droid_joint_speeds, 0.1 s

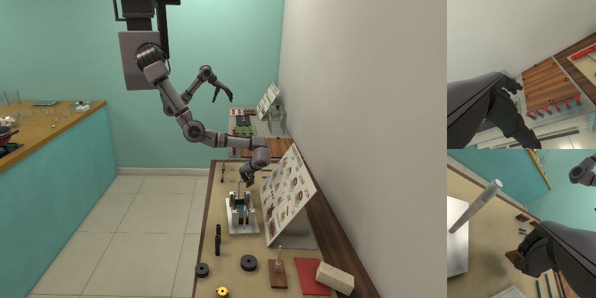R joints 23 16 57 53 -96 -141, 467 -303 63, 28 19 -94, -57 82 -1, 4, tips 14 37 124, 21 56 126, 5 56 125, -11 40 59, -27 37 54. L joints 8 3 131 3 -101 2, 449 280 335, 0 0 -100, -100 0 0, 96, tips 15 12 123, 26 -105 124, 5 -106 125, -16 -106 122, -40 -102 103. Torso joints 683. Base. Camera 89 -1442 788, 19 89 -41, 98 -21 0

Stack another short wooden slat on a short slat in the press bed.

[0.00, 0.00, 0.00, 0.00, 0.00, 0.00, 1.00, 0.000, 0.000, 0.000, 0.000, 0.000, 0.000, 0.000, 0.000, 0.000, 0.000, 0.000, 0.000, 0.000, 0.000, 0.000, 0.00, 0.00, 0.00, 0.00, 0.00, 0.00, 0.00, 0.000, 0.000, 0.000, 0.000, 0.000, 0.000, 0.000, 0.000, 0.000, 0.000, 0.000, 0.000, 0.000, 0.000, 0.000, 0.000, 0.000, 0.000, 0.00]
